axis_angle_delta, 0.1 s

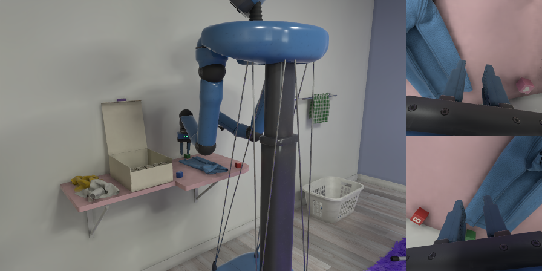R 518 -92 103, 7 0 -100, -64 77 -4, 30. L 498 109 103, 10 0 -99, 42 91 5, 29. Base. Camera -900 1022 556, 78 -59 -21, -60 -80 -1

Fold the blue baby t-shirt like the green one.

right position: 0.4 0.1 -0.1; rotation: 0.01 0.03 1.00 2.2
left position: 0.6 -0.2 -0.1; rotation: -0.01 0.11 -0.99 2.8
base: 0.1 0.0 0.0
